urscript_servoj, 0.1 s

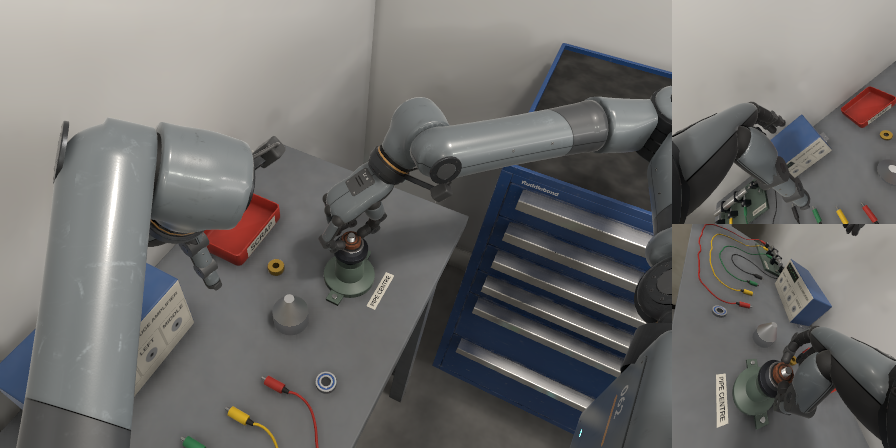R joints 40 90 -38 125 99 -50 -9, 521 -225 948, 1 1 -100, 60 80 1, 13, tips 15 27 108, 26 68 110, 6 44 64, -13 41 57. L joints 96 52 -58 83 -107 89 -130, 604 41 1149, 0 0 -100, -100 0 0, 96, tips 17 13 122, 29 -106 123, 6 -107 125, -18 -107 121. Torso joints 590. Base. Camera 264 246 1633, 33 -55 -77, -85 -53 1
servoj([0.7013, 1.5781, -0.6624, 2.1818, 1.7256, -0.8812, -0.1604]) # right
rq_move(222) # right
set_thumb([0.015, 0.027, 0.108]) # right
set_index([0.026, 0.068, 0.110]) # right
set_middle([0.006, 0.044, 0.064]) # right
set_ring([-0.013, 0.041, 0.057]) # right
servoj([1.6832, 0.9074, -1.0187, 1.4512, -1.8605, 1.5564, -2.2620]) # left
rq_move(0) # left
set_thumb([0.017, 0.013, 0.122]) # left
set_index([0.029, -0.106, 0.123]) # left
set_middle([0.006, -0.107, 0.125]) # left
set_ring([-0.018, -0.107, 0.121]) # left
set_torso([0.590])
set_base([0.000, 0.000, 0.0000])

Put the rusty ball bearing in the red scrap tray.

servoj([0.6693, 1.6530, -0.7064, 2.3210, 1.3410, -0.8145, 0.4585]) # right
rq_move(255) # right
set_thumb([0.021, 0.053, 0.094]) # right
set_index([0.024, 0.042, 0.093]) # right
set_ring([-0.013, 0.043, 0.056]) # right
servoj([1.6833, 0.9069, -1.0191, 1.4516, -1.8615, 1.5560, -2.2613]) # left
set_base([0.000, 0.000, -0.0003])
